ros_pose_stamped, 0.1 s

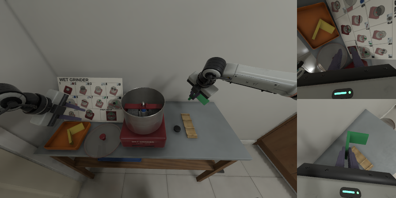R 561 -344 201, 44 -20 -88, -83 -46 -31, 11. L 532 285 185, 47 -20 -86, 78 -37 51, 35. Base. Camera 153 -13 580, 74 -11 -66, -15 -99 0
right_pose: {position: {x: 0.5608, y: -0.3439, z: 0.2006}, orientation: {x: -0.820, y: 0.517, z: -0.246, w: 0.032}}
right_gripper: {position: 0.0113}
left_pose: {position: {x: 0.5316, y: 0.2848, z: 0.1851}, orientation: {x: 0.815, y: 0.516, z: 0.151, w: 0.215}}
left_gripper: {position: 0.0350}
base: {forward: 0.0000, left: 0.0000, turn_left: 0.000}

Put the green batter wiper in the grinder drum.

right_pose: {position: {x: 0.5597, y: -0.3067, z: 0.2393}, orientation: {x: -0.841, y: 0.467, z: -0.258, w: 0.087}}
right_gripper: {position: 0.0000}
left_pose: {position: {x: 0.5348, y: 0.2425, z: 0.2137}, orientation: {x: 0.842, y: 0.455, z: 0.161, w: 0.241}}
base: {forward: -0.0001, left: 0.0000, turn_left: 0.000}
